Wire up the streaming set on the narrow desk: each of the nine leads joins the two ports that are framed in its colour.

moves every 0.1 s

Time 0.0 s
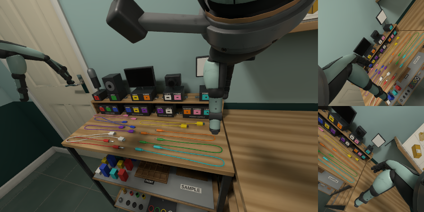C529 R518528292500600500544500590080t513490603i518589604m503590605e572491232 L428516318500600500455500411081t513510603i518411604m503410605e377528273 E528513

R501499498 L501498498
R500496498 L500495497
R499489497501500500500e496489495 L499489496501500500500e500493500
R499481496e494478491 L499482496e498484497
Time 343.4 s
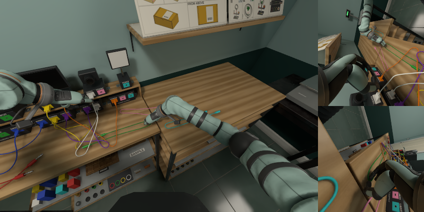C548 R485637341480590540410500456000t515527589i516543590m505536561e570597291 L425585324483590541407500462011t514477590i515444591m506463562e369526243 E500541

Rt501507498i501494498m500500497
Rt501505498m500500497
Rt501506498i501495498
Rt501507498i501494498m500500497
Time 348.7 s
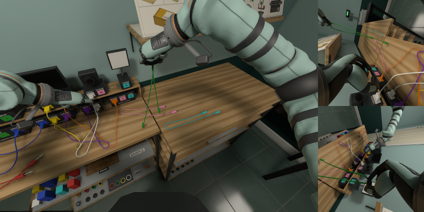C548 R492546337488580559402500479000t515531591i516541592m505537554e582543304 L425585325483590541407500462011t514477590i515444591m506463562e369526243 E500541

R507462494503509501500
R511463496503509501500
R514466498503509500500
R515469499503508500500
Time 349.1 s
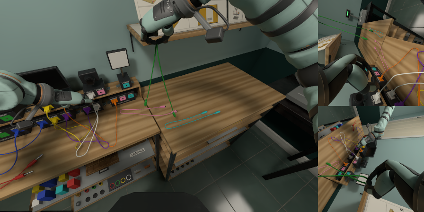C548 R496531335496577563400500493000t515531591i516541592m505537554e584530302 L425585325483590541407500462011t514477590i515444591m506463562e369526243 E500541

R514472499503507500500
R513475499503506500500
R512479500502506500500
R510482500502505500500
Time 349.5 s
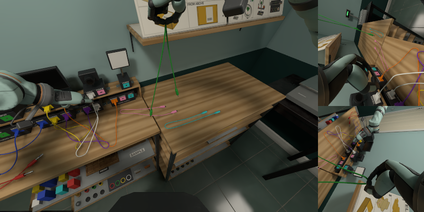C548 R501520336502575566400500503000t515531591i516541592m505537554e585522299 L425585325483590541407500462011t514477590i515444591m506463562e369526243 E500541

R508486499501504500500
R507489499501503500500
hold
hold
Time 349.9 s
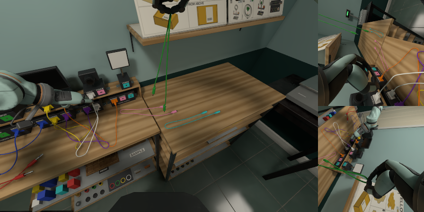C548 R504516336505574567400500507000t515531591i516541592m505537554e586520297 L425585325483590541407500462011t514477590i515444591m506463562e369526243 E500541

hold
hold
hold
hold
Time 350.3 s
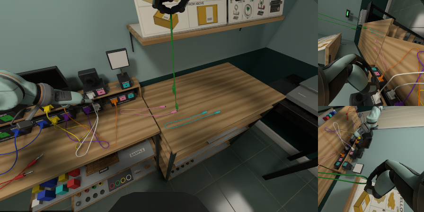C548 R503516336505574567400500507000t515531591i516541592m505537554e586520297 L425585325483590541407500462011t514477590i515444591m506463562e369526243 E500541

R501499498
hold
hold
hold
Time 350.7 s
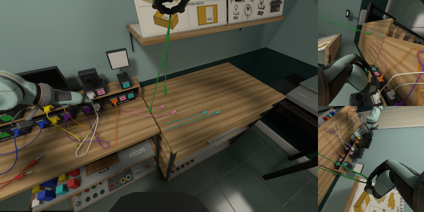C548 R503516336505574567400500507000t515531591i516541592m505537554e586520297 L425585325483590541407500462011t514477590i515444591m506463562e369526243 E500541

hold
B500504505
B499512515
R498498498 B497520525
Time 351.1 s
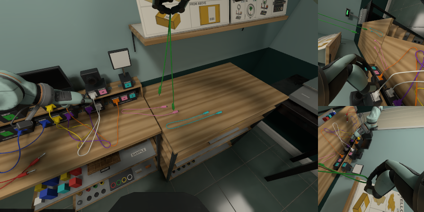C548 R503516336504574567400499507000t515531591i516541592m505537554e583520298 L425585325483590540407499462011t514477590i515444591m506463562e366526241 E500541

B496528535
B495536545
B494543553
B493548560
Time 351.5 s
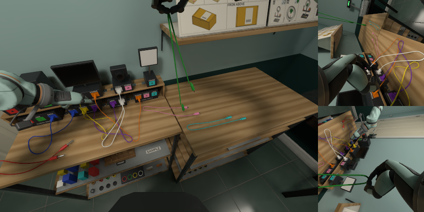C548 R503516336505574567400500507000t515531591i516541592m505537554e585519297 L425585324483590540407500462011t514477590i515444591m506463562e368526242 E500541

B492553567
B490557572
B489560576
B489562578
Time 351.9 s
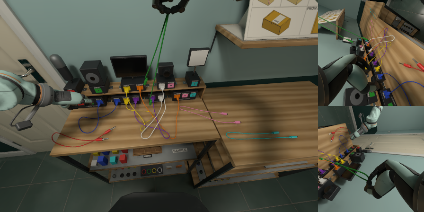C548 R503516336505574567400500507000t515531591i516541592m505537554e586519296 L425585324483590540407500462011t514477590i515444591m506463562e368526241 E500541

B490563579
B490562578
B490560576
B490558573
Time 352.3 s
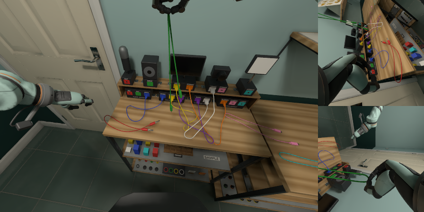C548 R504516336505574567400500507000t515531591i516541592m505537554e587519296 L425586324484590540407500462011t514477590i515444591m506463562e370526242 E500541

B491555569
R503498497 B492550563
B493544555
B494537547
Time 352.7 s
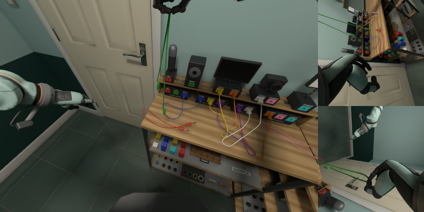C548 R504516336505574567400500507000t515531591i516541592m505537554e584520298 L426585324484590541407500462011t514477590i515444591m506463562e367526240 E500541

B496530538
B497523528
B498514518
B499506508
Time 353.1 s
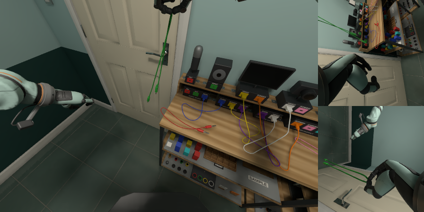C548 R504516336505574567400500507000t515531591i516541592m505537554e588520297 L426585325484590541407500463011t514477590i515444591m506463562e370526243 E500541

hold
hold
hold
hold
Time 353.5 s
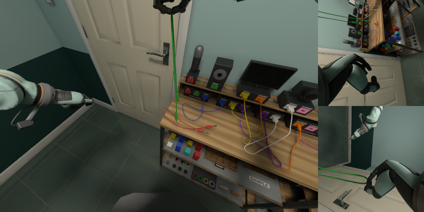C548 R504516336505574567400500507000t515531591i516541592m505537554e586520297 L425585325483590541407500462011t514477590i515444591m506463562e368526243 E500541

hold
hold
hold
hold
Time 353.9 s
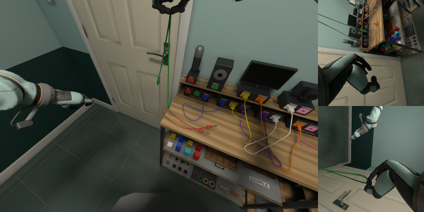C548 R503516336505574567400500507000t515531591i516541592m505537554e586520297 L425585325483590541407500462011t514477590i515444591m506463562e369526243 E500541

hold
hold
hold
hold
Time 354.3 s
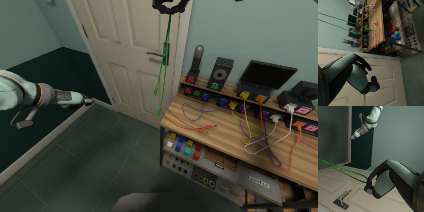C548 R503516336505574567400500507000t515531591i516541592m505537554e586520297 L425585325483590541407500462011t514477590i515444591m506463562e369526243 E500541

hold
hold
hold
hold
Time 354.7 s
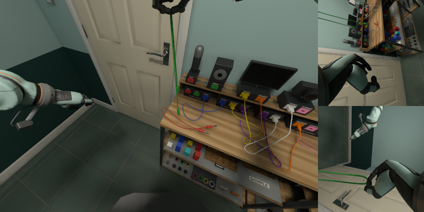C548 R503516336505574567400500507000t515531591i516541592m505537554e586520297 L425585325483590541407500462011t514477590i515444591m506463562e369526243 E500541

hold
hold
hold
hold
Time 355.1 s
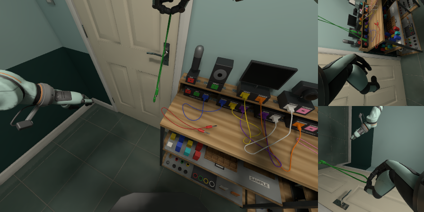C548 R503516336505574567400500507000t515531591i516541592m505537554e586520297 L425585325483590541407500462011t514477590i515444591m506463562e369526243 E500541

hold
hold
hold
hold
